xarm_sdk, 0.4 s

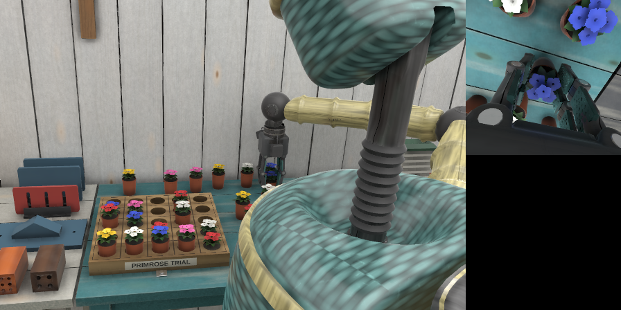R 722 -469 908, 0 0 -100, -43 -90 0, 38. Base. Camera -198 382 1475, 74 -56 -37, -59 -81 5
arm.set_servo_cartesian([722.0, -468.7, 908.4, 179.8, 0.0, -25.4])
arm.set_gripper_position(287)
base.move(0.0, 0.0, 0.0)

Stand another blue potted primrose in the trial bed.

arm.set_servo_cartesian([715.9, -445.1, 983.8, 179.8, 0.0, -25.3])
arm.set_gripper_position(271)
